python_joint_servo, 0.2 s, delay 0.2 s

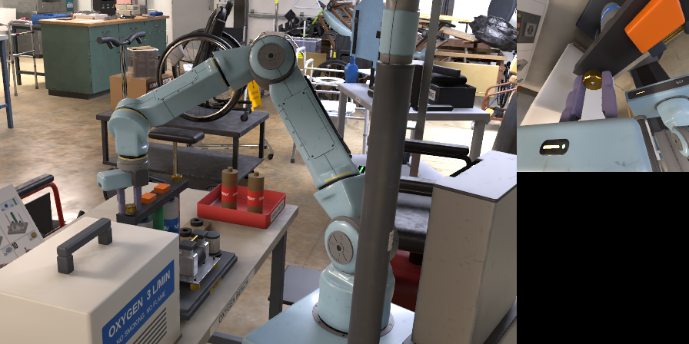R joints 12 36 49 98 -51 71 -138, 536 179 241, 0 0 -100, -25 -97 0, 25. Torso joints 501. Base. Camera -419 925 735, 59 -74 -32, -77 -64 4
arm.servo_j([0.210, 0.631, 0.856, 1.710, -0.882, 1.244, -2.409])
arm.gripper.move(0.025)
torso.move(0.501)
base.move(0.000, 0.000, 0.000)

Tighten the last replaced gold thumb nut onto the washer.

arm.servo_j([0.165, 0.597, 0.780, 1.721, -0.811, 1.210, -2.057])
arm.gripper.move(0.021)
